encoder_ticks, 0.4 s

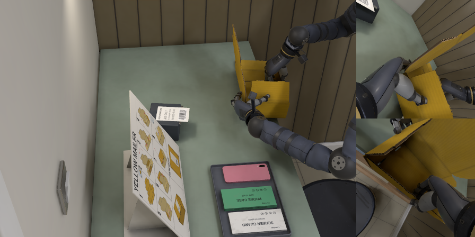R joints 11 35 -40 125 21 -88 30, 378 -150 839, -22 -13 -97, 91 32 -25, 0, tips 13 37 123, 22 52 124, 4 50 121, -12 51 122, -28 53 109. L joints 18 30 -43 89 106 -37 20, 466 -1 885, -32 -94 -13, -92 27 30, 96, tips 15 10 122, 21 -98 126, 4 -107 125, -12 -107 122, -28 -105 102. Torso joints 754. Base. Camera 419 1451 2017, 17 -74 -65, -98 -21 -1
2174,2452,1588,3466,2292,1047,2394,0,13,37,123,22,52,124,4,50,121,-12,51,122,-28,53,109,2249,2395,1563,3060,3254,1627,2279,96,15,10,122,21,-98,126,4,-107,125,-12,-107,122,-28,-105,102,754,0,0,2048

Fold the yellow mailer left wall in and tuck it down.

2177,2447,1587,3465,2293,1047,2395,0,16,67,109,21,45,121,6,35,111,-12,50,122,-28,54,109,2230,2323,1577,3010,3260,1641,2148,83,16,8,123,21,-96,127,4,-107,125,-12,-107,122,-28,-105,102,754,0,0,2048
